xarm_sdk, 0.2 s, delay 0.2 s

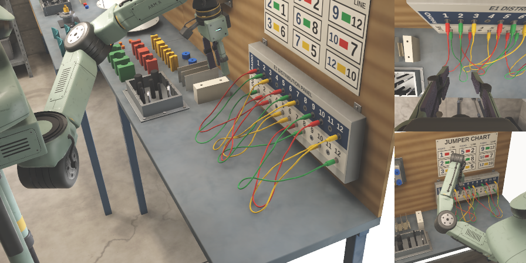R 731 73 247, 14 -1 -99, -8 -100 0, 49. Base. Camera 177 -955 829, 34 75 -56, 88 -46 -9
arm.set_servo_cartesian([730.7, 73.0, 246.8, -179.9, -8.2, -4.7])
arm.set_gripper_position(345)
base.move(0.0, 0.0, 0.0)

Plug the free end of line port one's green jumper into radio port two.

arm.set_servo_cartesian([681.6, 77.1, 263.0, -179.8, -7.7, -4.9])
arm.set_gripper_position(634)
base.move(0.2, 0.0, 0.0)
